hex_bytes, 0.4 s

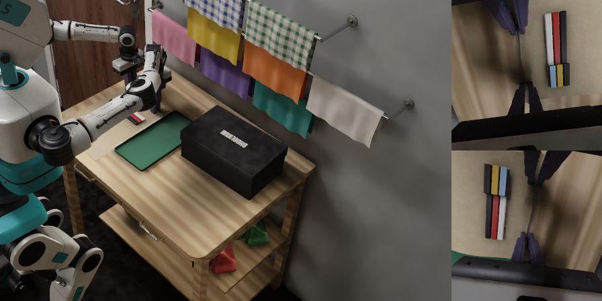R -170 1467 1719, 1 100 1, 70 -1 72, 10. L -272 1467 1816, 1 100 0, -69 0 -72, 10. Base. Camera 1480, 5 70 72, 100 -7 0

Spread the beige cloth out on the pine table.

7FF7D480D7FF7F6801F818018358008077FD801F7B800800800
